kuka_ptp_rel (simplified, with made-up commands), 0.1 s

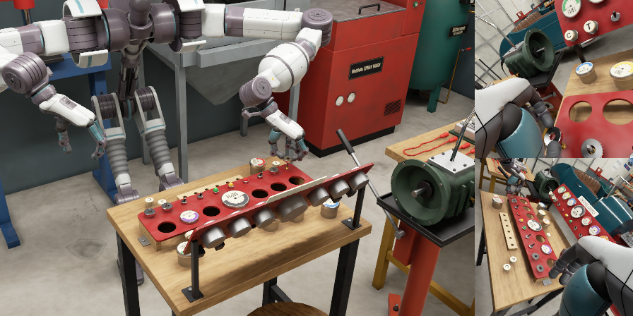R joints 133 81 -96 116 106 -61 -17, 617 -352 1071, -1 0 -100, 64 77 0, 66, tips 21 15 153, 34 101 155, 9 101 154. L joints 121 58 -107 123 43 -91 111, 679 298 904, 6 6 -100, -75 -66 -8, 13, tips 24 -34 134, 26 -80 135, 9 -55 79. Torso joints 419. Base. Camera 1916 -585 1806, -75 42 -51, 47 88 3

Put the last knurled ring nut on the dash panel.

R: GRIP(65.5)
L: PTP_REL {A1 -0.14, A2 0.44, A3 0.36, A4 -0.16, A5 0.75, A6 0.93, A7 -0.29}
L: GRIP(0.0)
